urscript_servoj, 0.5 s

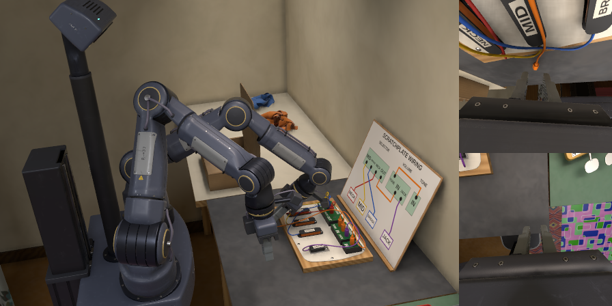R joints -73 55 -101 122 -136 -62 133, 360 -220 199, 8 0 -100, 0 -100 0, 18. L joints -14 69 -7 64 -18 93 -2, 468 141 59, -59 26 -77, -41 -91 0, 26. Torso joints 576. Base. Camera 160 -1200 975, 11 89 -44, 98 -17 -8
servoj([-1.2767, 0.9517, -1.7620, 2.1330, -2.3743, -1.0769, 2.3232]) # right
rq_move(212) # right
servoj([-0.2378, 1.2024, -0.1218, 1.1088, -0.3195, 1.6197, -0.0381]) # left
rq_move(195) # left
set_torso([0.576])
set_base([0.000, 0.000, 0.0000])

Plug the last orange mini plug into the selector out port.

servoj([-0.2303, 1.1932, -0.1264, 1.2086, -0.3360, 1.5303, -0.0336]) # left
